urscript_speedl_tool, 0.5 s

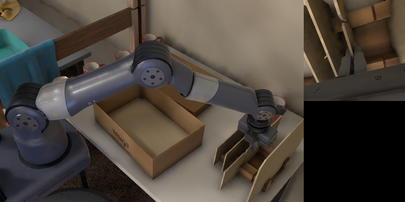R 341 833 683, 15 98 14, 70 0 -71, 4. Base. Camera 914, 0 68 74, 100 0 0

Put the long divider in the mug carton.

speedl(in_tool([0.013, 0.001, -0.055, 0.00, 0.00, 0.00]), a=5)
rq_move(255)
set_base([0.000, 0.000, 0.000])
